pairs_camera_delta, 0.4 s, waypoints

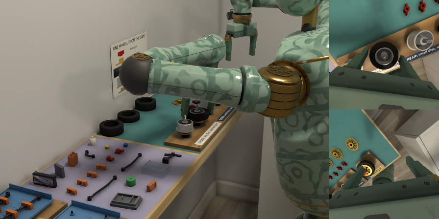R 281 -203 1705, 2 93 36, 81 -22 54, 110. L 98 5 1378, -12 82 56, 87 -18 45, 82. Camera 558, -1 -93 -36

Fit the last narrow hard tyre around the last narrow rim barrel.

R: position x=+0 y=+0 z=+0 | L: position x=-4 y=-19 z=-5 rotation rx=-0.1 ry=-0.4 rz=-0.3
